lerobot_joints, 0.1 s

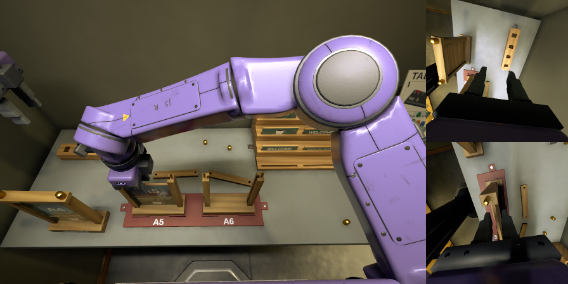R joints 121 -15 71 86 102 81 -24, 340 171 177, 0 0 -100, 100 0 0, 24. L joints 136 73 59 96 -31 -128 -24, 472 428 301, 0 0 -100, 100 0 0, 46. Torso joints 729. Head -1 54. Camera 123 -1 655, 58 -1 -81, -2 -100 0
{"right_j1.pos": 120.8, "right_j2.pos": -14.9, "right_j3.pos": 70.5, "right_j4.pos": 86.0, "right_j5.pos": 101.6, "right_j6.pos": 80.6, "right_j7.pos": -24.2, "right_grip.pos": 25, "left_j1.pos": 135.7, "left_j2.pos": 73.2, "left_j3.pos": 59.5, "left_j4.pos": 95.9, "left_j5.pos": -30.8, "left_j6.pos": -128.0, "left_j7.pos": -23.7, "left_grip.pos": 49, "t1.pos": 729.5, "pan.pos": -0.9, "tilt.pos": 54.5}

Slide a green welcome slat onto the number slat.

{"right_j1.pos": 123.5, "right_j2.pos": -12.9, "right_j3.pos": 72.6, "right_j4.pos": 86.3, "right_j5.pos": 102.5, "right_j6.pos": 84.0, "right_j7.pos": -26.6, "right_grip.pos": 25, "left_j1.pos": 135.8, "left_j2.pos": 73.2, "left_j3.pos": 59.5, "left_j4.pos": 96.0, "left_j5.pos": -30.7, "left_j6.pos": -128.0, "left_j7.pos": -23.6, "left_grip.pos": 49, "t1.pos": 729.6, "pan.pos": -0.9, "tilt.pos": 54.5}
